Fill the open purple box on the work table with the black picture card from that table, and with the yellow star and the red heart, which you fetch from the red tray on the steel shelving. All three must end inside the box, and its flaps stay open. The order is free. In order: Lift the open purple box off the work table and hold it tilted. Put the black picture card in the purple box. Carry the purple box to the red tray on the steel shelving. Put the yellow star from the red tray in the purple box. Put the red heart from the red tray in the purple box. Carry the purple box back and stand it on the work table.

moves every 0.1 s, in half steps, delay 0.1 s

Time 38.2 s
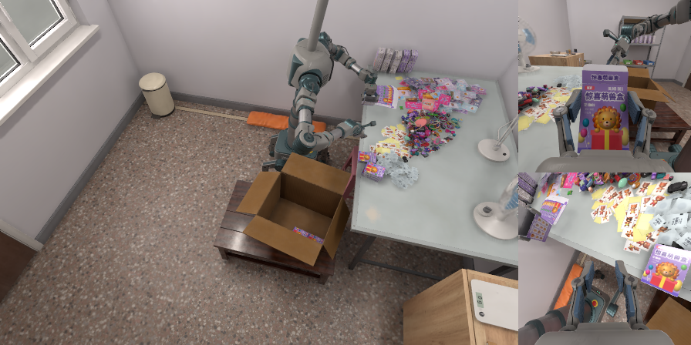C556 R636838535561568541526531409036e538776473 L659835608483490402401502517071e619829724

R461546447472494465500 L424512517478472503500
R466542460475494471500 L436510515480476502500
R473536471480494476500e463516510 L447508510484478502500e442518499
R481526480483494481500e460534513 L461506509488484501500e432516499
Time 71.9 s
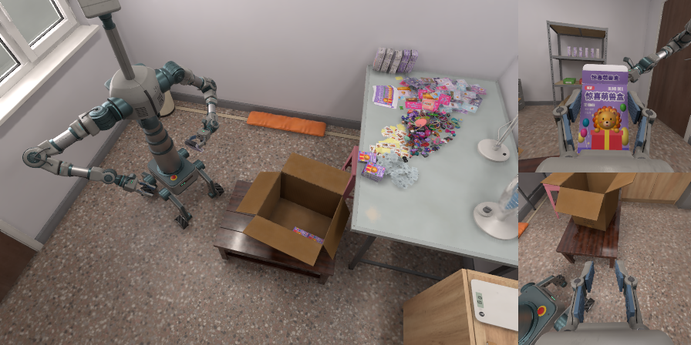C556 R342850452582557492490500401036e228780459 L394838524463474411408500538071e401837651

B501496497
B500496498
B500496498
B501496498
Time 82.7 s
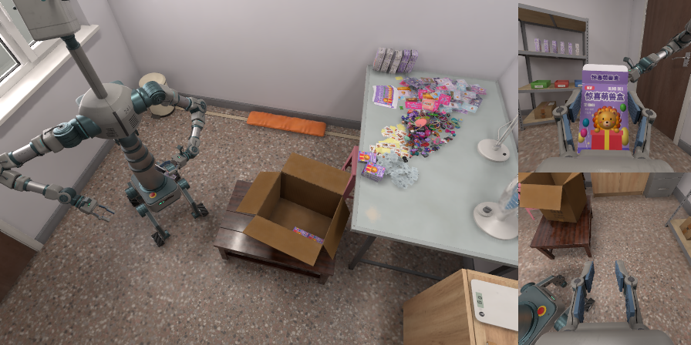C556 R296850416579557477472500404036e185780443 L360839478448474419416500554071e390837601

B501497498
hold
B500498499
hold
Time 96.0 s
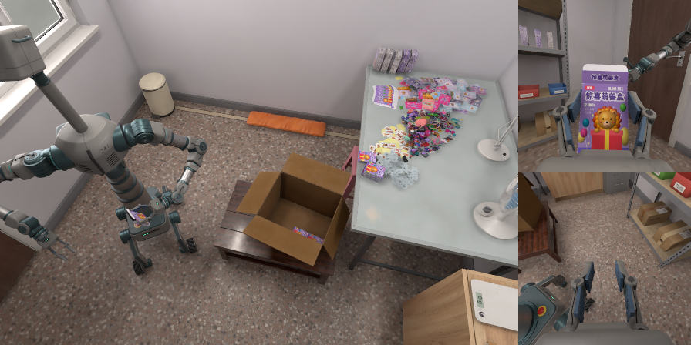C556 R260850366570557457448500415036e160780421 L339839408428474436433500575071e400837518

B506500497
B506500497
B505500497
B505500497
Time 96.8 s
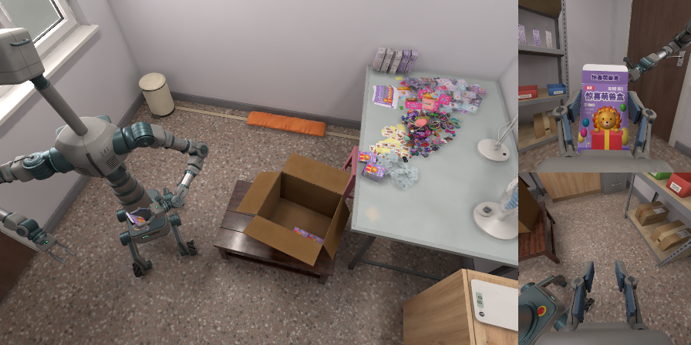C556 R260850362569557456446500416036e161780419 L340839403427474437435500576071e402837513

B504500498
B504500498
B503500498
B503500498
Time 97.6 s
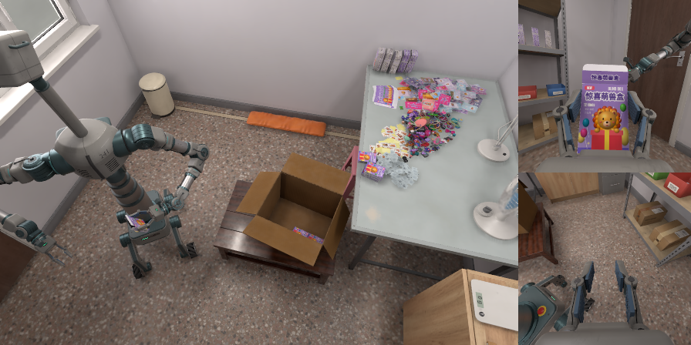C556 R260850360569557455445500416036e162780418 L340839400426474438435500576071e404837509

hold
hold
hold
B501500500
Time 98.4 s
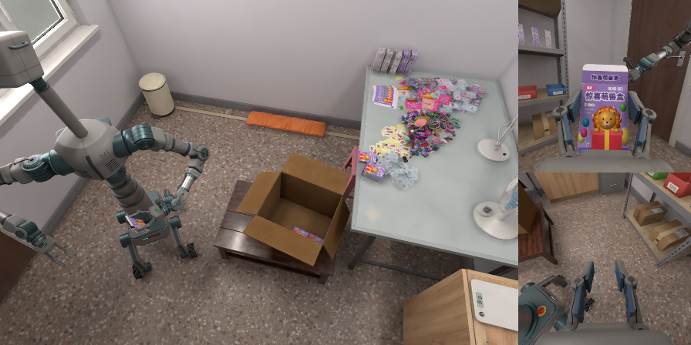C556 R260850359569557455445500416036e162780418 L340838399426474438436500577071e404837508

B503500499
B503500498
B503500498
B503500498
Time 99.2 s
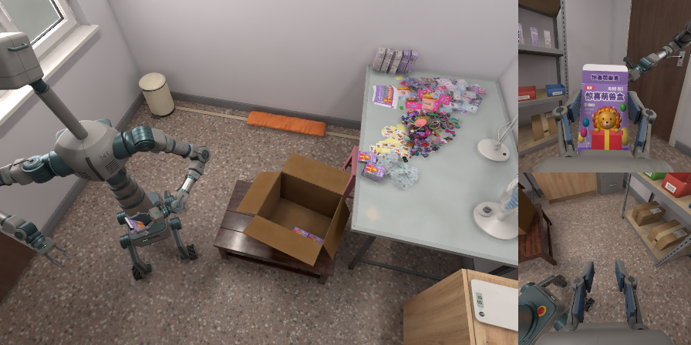C556 R260850357568557454444500417036e162780416 L340839396426474439436500577071e405837504

B505500498
B505500497
B505500497
B505500497
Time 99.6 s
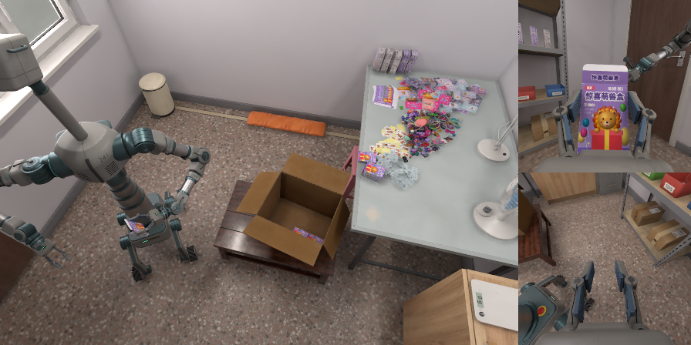C556 R259850355568557454444500417036e162780416 L340839394425474439437500578071e406837501

B505500497
B506500497
B506500497
B505499497
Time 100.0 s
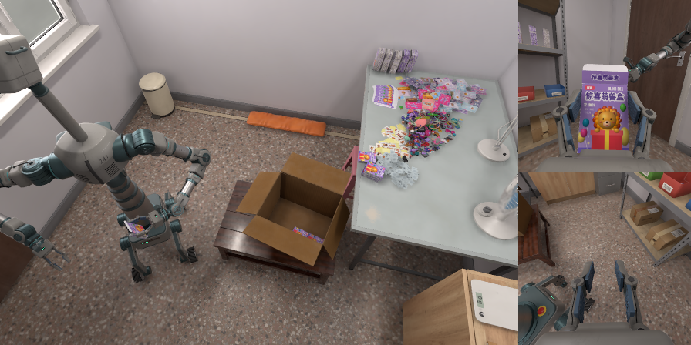C556 R259850354567557453443500418036e163780414 L340838392424474440438500578071e407837498

B505499497
B506500497
B506500497
B505500498
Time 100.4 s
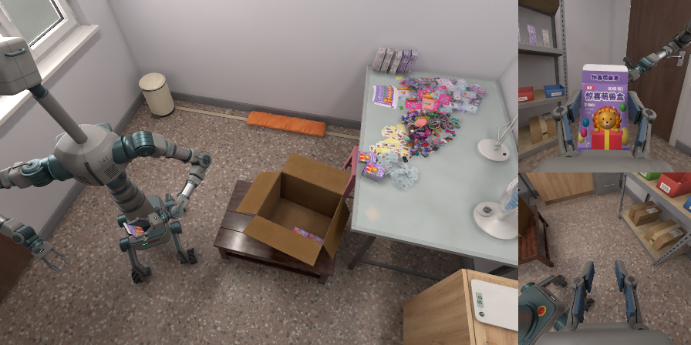C556 R259850352567557453442500418036e163780413 L340838389424474441438500579071e408837495

B505500498
B505500497
B505500497
B504500498
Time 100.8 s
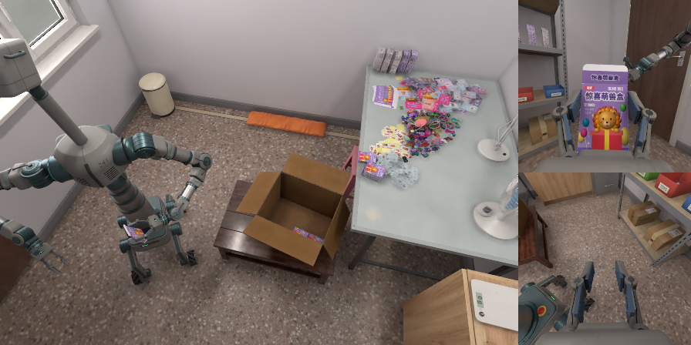C556 R259850350567557452442500419036e163780412 L340838386424474441439500579071e409837492

B504500498
B504499498
B504499498
B504500498
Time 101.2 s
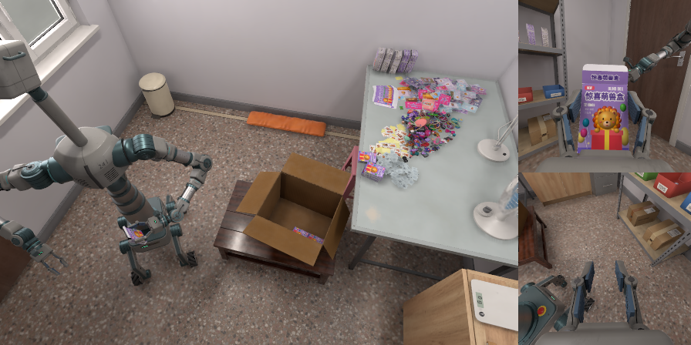C556 R259850349566557452441500419036e163780412 L340838385423474442440500580071e410837490

B503500498
B503500498
hold
B502500499
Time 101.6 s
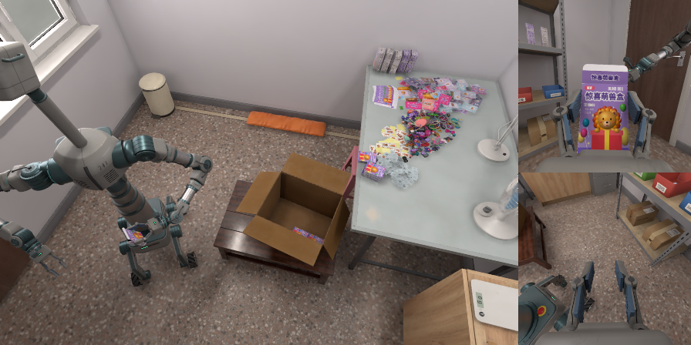C556 R258850347566557451441500419036e164780411 L340838383423474442440500580071e411837488

hold
B502500499
hold
hold
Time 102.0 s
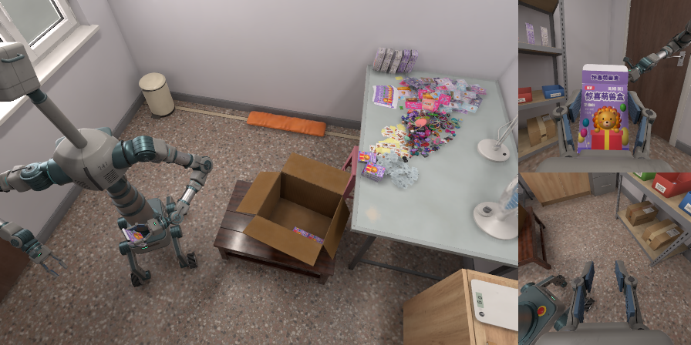C556 R258850347566557451441500420036e164780411 L340838382423474442440500580071e411837487

hold
hold
hold
B501500499
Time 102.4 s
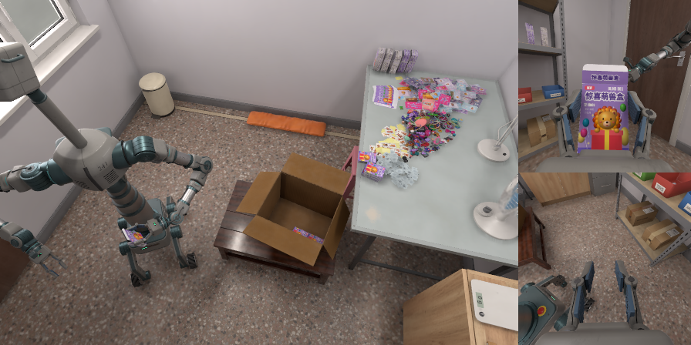C556 R258850347566557451441500420036e164780411 L340838382423474442440500580071e411837487

B502500499
B503500499
hold
B503500498
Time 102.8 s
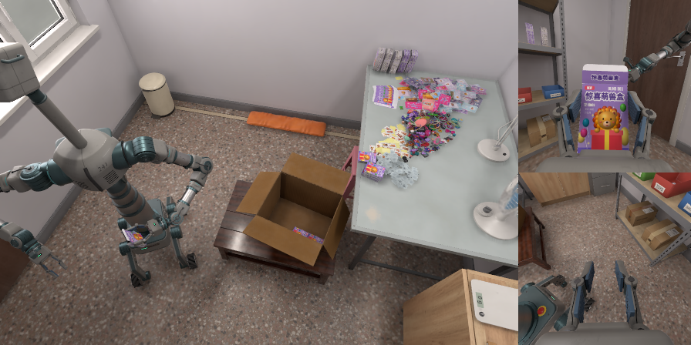C556 R258850346566557451440500420036e164780410 L340838381423474442440500580071e411837486

B503500498
B504500498
B504500498
B504500498
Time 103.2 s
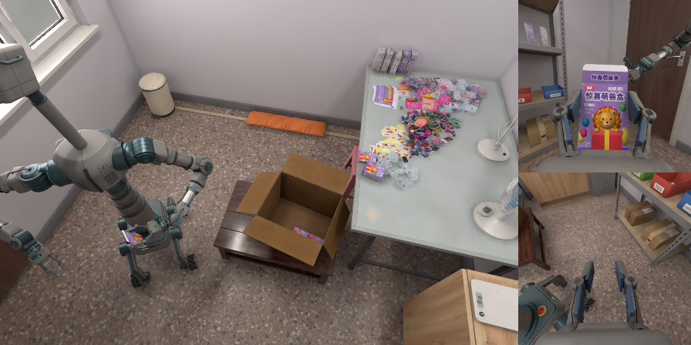C556 R258850345565557451440500420036e164780410 L340838380422474443441500581071e412837484

B504499498
B505499498
B505500497
B505500497
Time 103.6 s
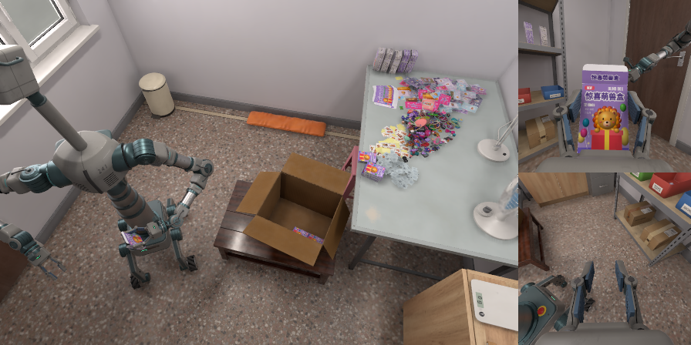C556 R258850343565557450439500421036e164780409 L340838377422474443441500581071e412837481

B505500497
B505500497
B505500497
B505500497
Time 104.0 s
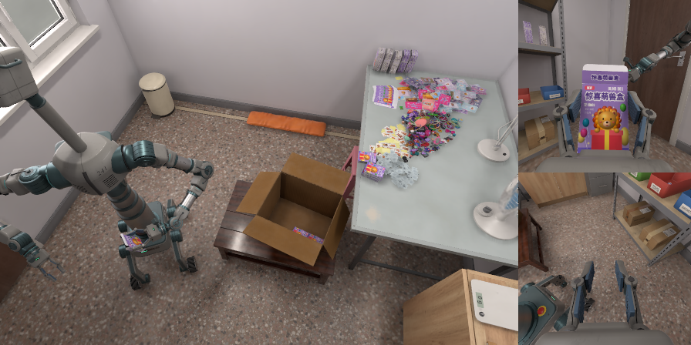C556 R257850342565557450439500421036e164780408 L340838375421474444442500582071e413837478

B506500497
B506500497
B505499497
B505499497
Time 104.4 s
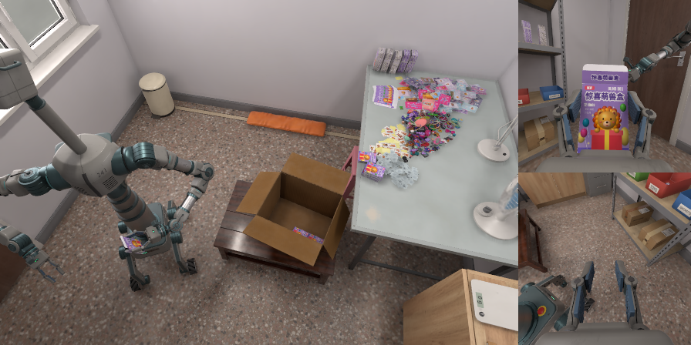C556 R257850340564557449438500422036e165780407 L340839372421474445443500582071e414837475

B506500498
B506500498
B505500497
B505500497
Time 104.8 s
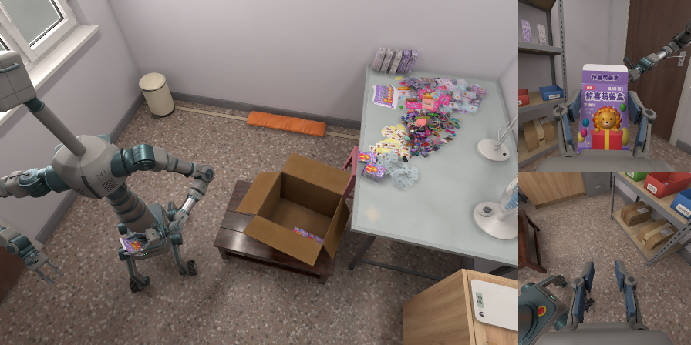C556 R257850338564557449437500422036e165780406 L340839370420474445443500582071e415837471

B504500497
B504500498
B504500498
B504500498
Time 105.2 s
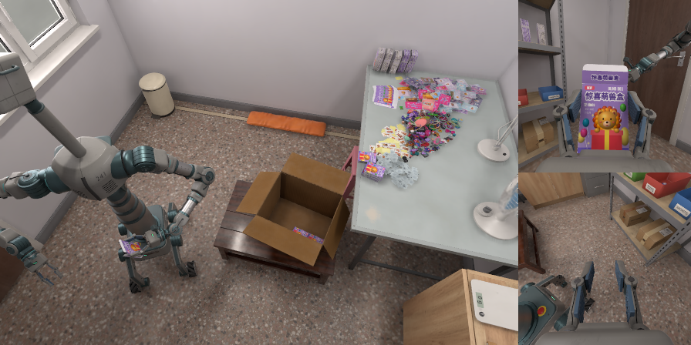C556 R256850336564557448437500423036e165780405 L340838368420474446444500583071e416837469

B504500498
B504500498
B503499498
B503499498
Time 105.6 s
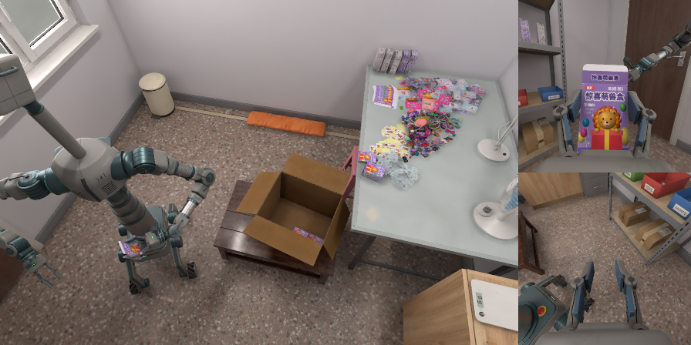C556 R256850335563557448436500423036e165780404 L340839366420474447445500583071e416837467

hold
B502500499
hold
hold
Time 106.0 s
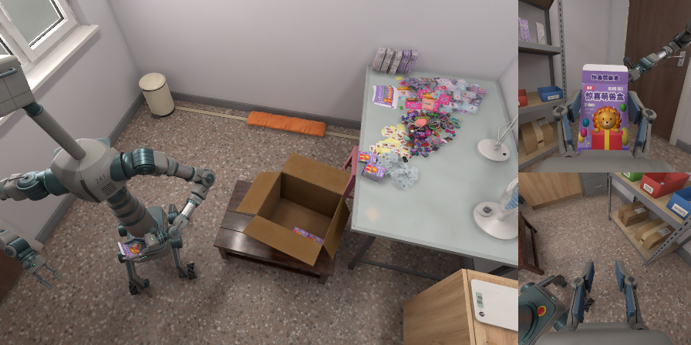C556 R256850334563557448436500423036e165780404 L340838365419474447445500584071e416837465

hold
B501500500
hold
hold
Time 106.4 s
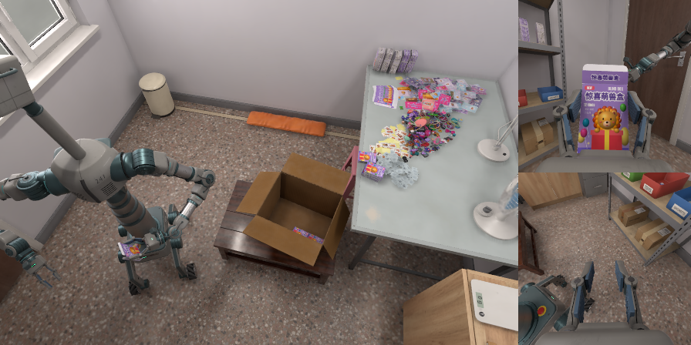C556 R256850334563557447436500423036e165780403 L340838365419474447445500583071e416837465

B501500499
hold
B502500499
hold
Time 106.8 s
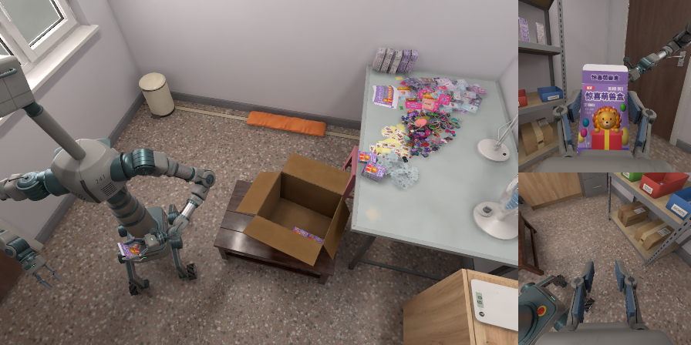C556 R256850334563557447436500423036e165780403 L340838364419474447445500584071e417837465

B503500499
B503500498
B503500498
B503500498
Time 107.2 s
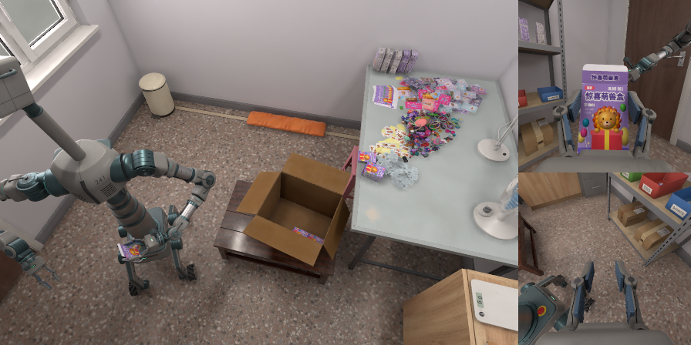C556 R256850333563557447435500424036e165780403 L340839363419474447445500584071e417837463

B504500498
B505500498
B505500498
B504500497
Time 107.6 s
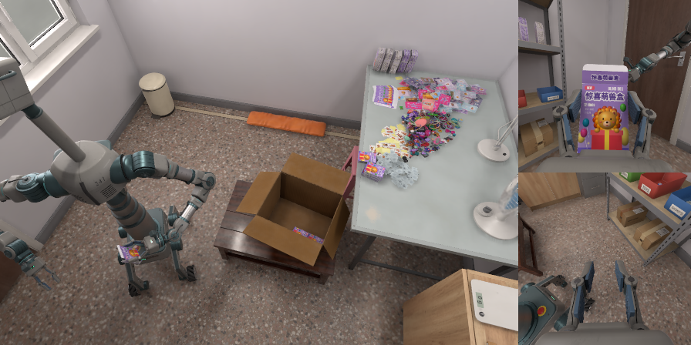C556 R255850332562557447435500424036e166780402 L340838361419474448446500584071e418837460

B504500497
B505500497
B506499497
B506499497
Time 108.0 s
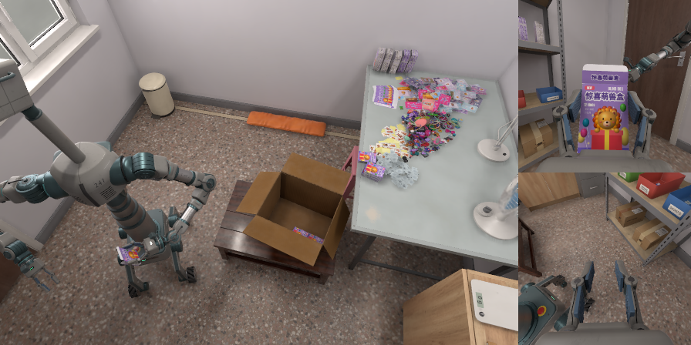C556 R255850330562557446434500425036e166780401 L340838359418474449447500585071e418837457

B505500497
B505500497
B506500497
B506500497
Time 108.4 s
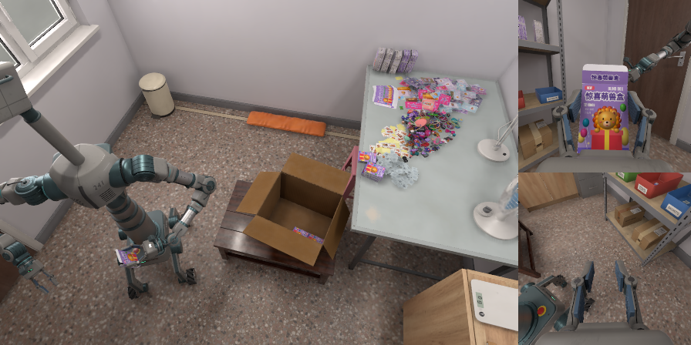C556 R254850328561557446434500425036e166780400 L339838356418474449448500585071e419837454

B505500497
B505500498
B505500498
B505500497
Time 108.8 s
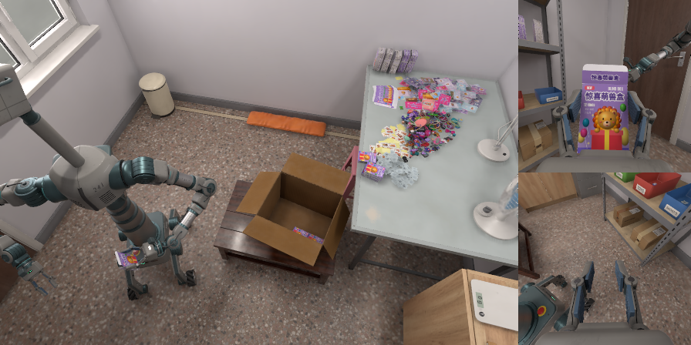C556 R254850326561557445433500426036e166780399 L339838354417474450448500586071e420837451

B505499497
B505499497
B505500498
B505500498
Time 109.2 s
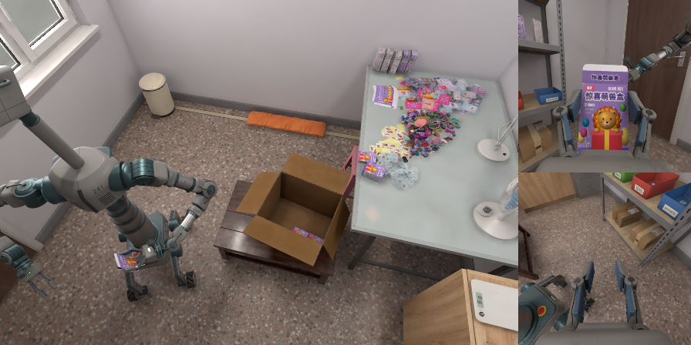C556 R253850325560557445432500426036e166780398 L339838351417474451449500586071e420837448

B504500498
B504500498
B504500498
B503500498
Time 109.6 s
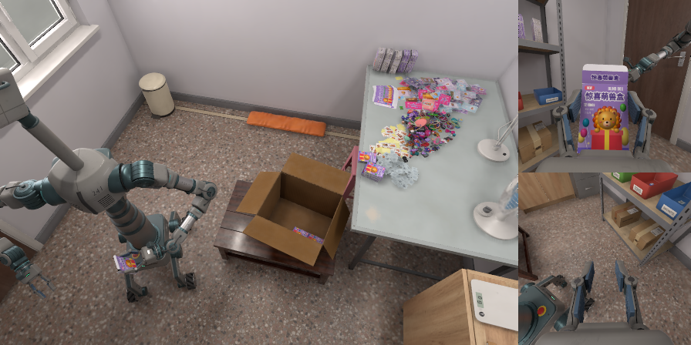C556 R253850323560557444432500427036e166780397 L339838349417474451449500586071e420837445

B502500498
B502500498
B503500499
hold
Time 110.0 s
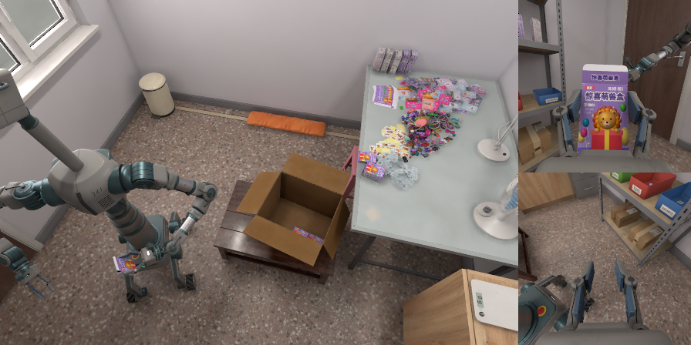C556 R253850322560557444432500427036e166780397 L338838348416474452450500587071e421837444

B501500499
hold
B501500500
hold
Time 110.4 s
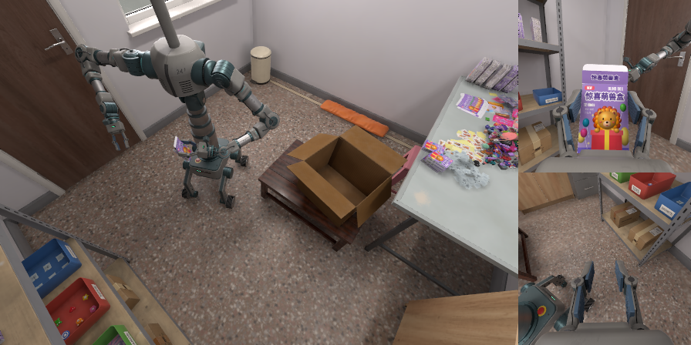C556 R311723447530557424407500464036e265653551 L399712433404474492492500600071e515710484

hold
hold
B501500499
B502500499
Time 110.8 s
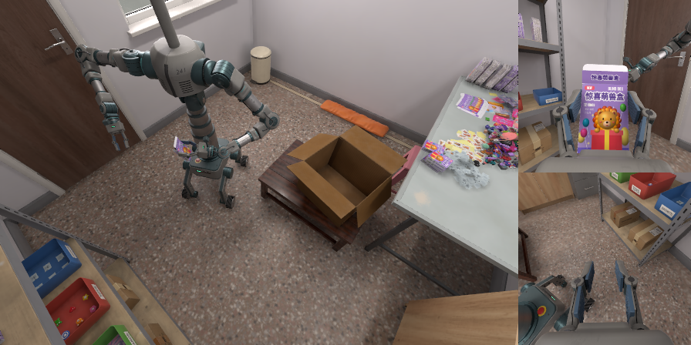C556 R311723447530557424407500464036e265653551 L399712433404474492492500600071e515710484

B502500499
B502500499
B503499498
B503499498
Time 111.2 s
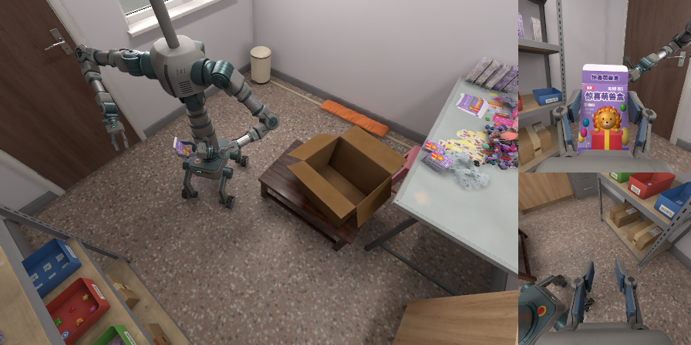C556 R311723446529557424407500464036e265653551 L399712432404474493493500600071e514710482

B503500498
B504500498
B504500498
B504500498
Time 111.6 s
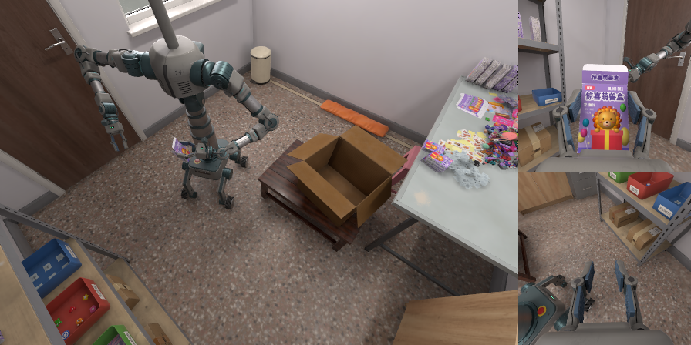C556 R309723445529557423406500465036e265653550 L398712430404474493493500600071e514710480

B505500498
B505500497
B505500497
B505500497
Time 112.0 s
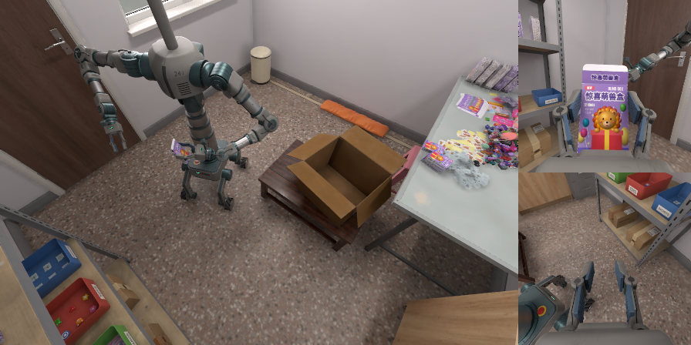C556 R309723444528557423406500465036e264653549 L396712428404474494494500600071e513710477

B505500497
B505500497
B506499497
B506499497
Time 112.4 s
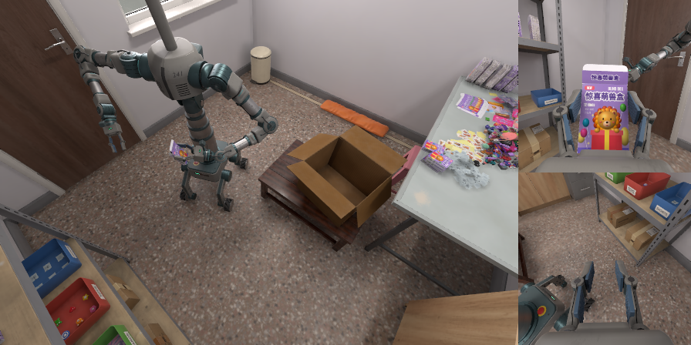C556 R307723443528557423406500466036e264653548 L395712426404474495495500600071e512710474

B505500498
B505500498
B506500497
B506500497
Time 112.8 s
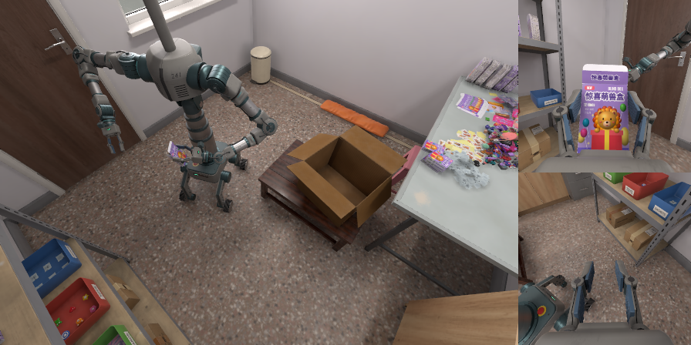C556 R306723441527557423406500467036e264653547 L394712424404474496496500600071e511710471

B505500497
B505500497
B505500497
B505499497
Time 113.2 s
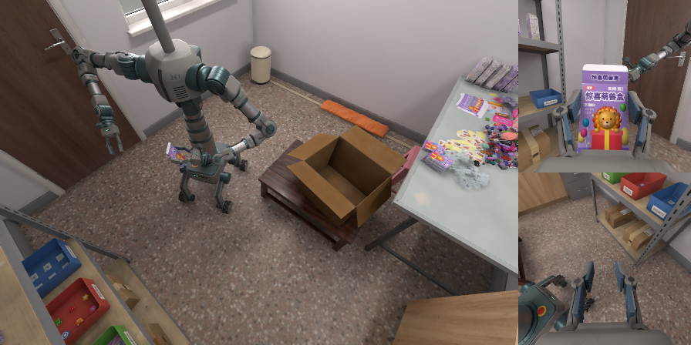C556 R305723440526557422405500468036e263653546 L392712422404474497496500600071e510710468

B504499498
B504500498
B504500498
B504500498
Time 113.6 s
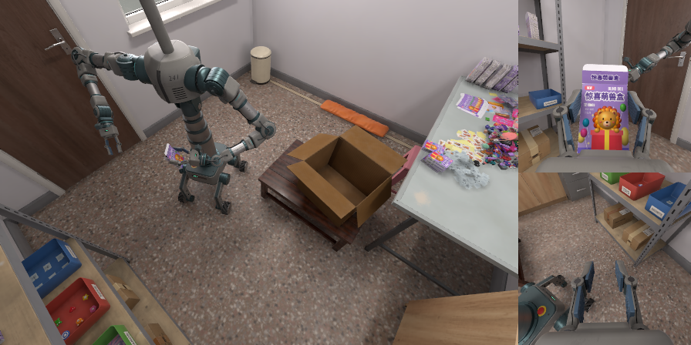C556 R303723439526557422405500468036e263653545 L391712420404474497497500600071e509710465

B504500498
hold
B502500498
B503500498
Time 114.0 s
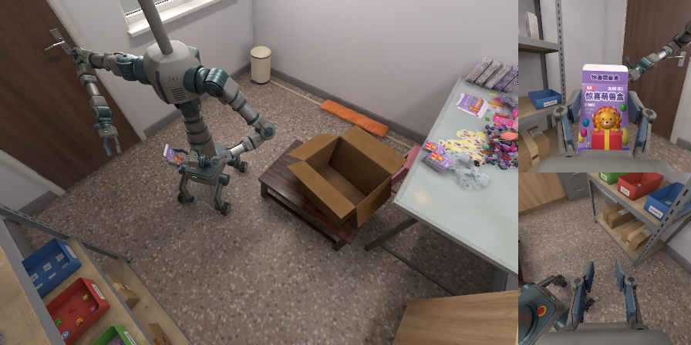C556 R303723438526557422405500469036e263653545 L390712419404474498498500600071e508710464

hold
B502500500
hold
B501500499
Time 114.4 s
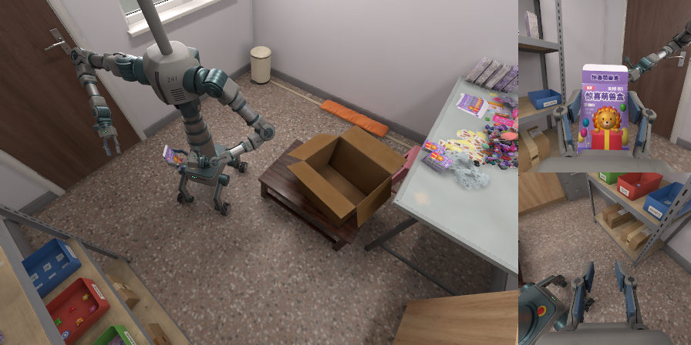C556 R302723437525557422405500469036e263653544 L390712418404474498498500600071e508710462

hold
hold
hold
B501500500
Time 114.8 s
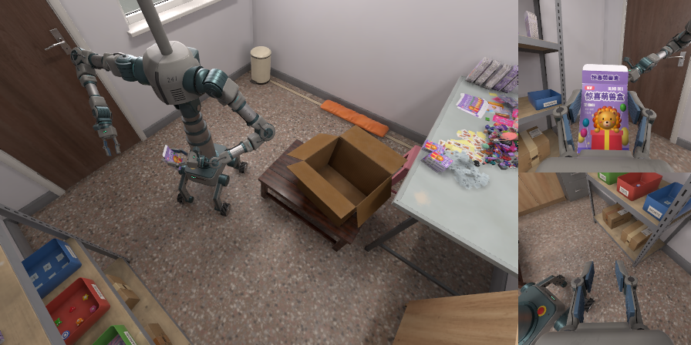C556 R302723437525557422405500469036e263653544 L389712418403474498498500600071e508710462

hold
B502500499
hold
B502500498
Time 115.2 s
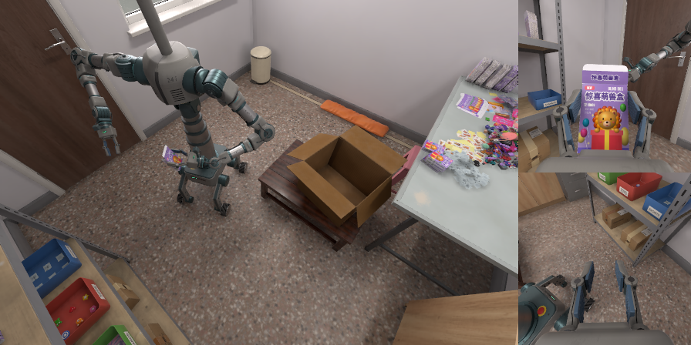C556 R302723437525557422405500470036e263653544 L389712417403474498498500600071e508710461

B503500498
B504499498
B504499498
B504500498
